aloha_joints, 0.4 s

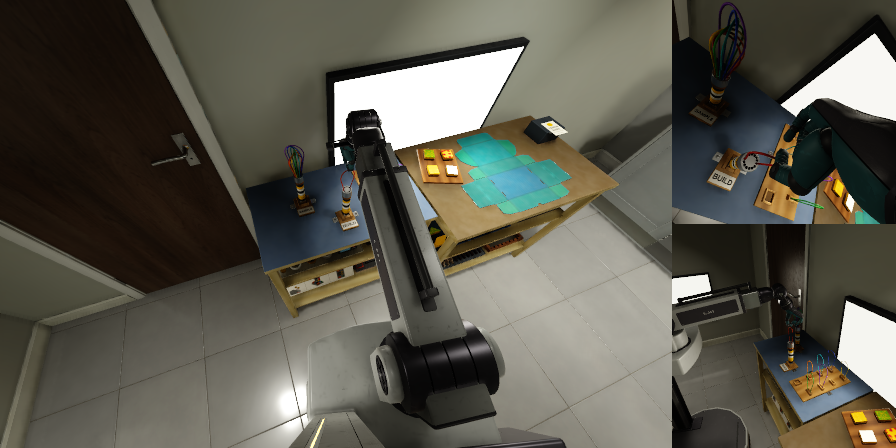R joints -6 97 55 0 -69 -5, 653 77 279, -15 -6 -99, 97 17 -15, 0, tips 17 34 104, 18 62 104, 6 36 86, -9 31 78, -18 32 70. Torso joints 705. Base. Camera 24 166 892, 55 -4 -84, -8 -100 0
[-0.103, 1.701, 0.055, 0.006, -1.209, -0.082, 0.00, 0.017, 0.034, 0.104, 0.018, 0.062, 0.104, 0.006, 0.036, 0.086, -0.009, 0.031, 0.078, -0.018, 0.032, 0.070, 0.705, 0.000, 0.000, 0.000]

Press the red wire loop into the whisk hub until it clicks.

[-0.103, 1.680, 0.054, 0.006, -1.189, -0.083, 0.01, 0.017, 0.034, 0.104, 0.018, 0.061, 0.104, 0.006, 0.036, 0.086, -0.009, 0.031, 0.078, -0.018, 0.032, 0.070, 0.705, 0.000, 0.000, 0.000]
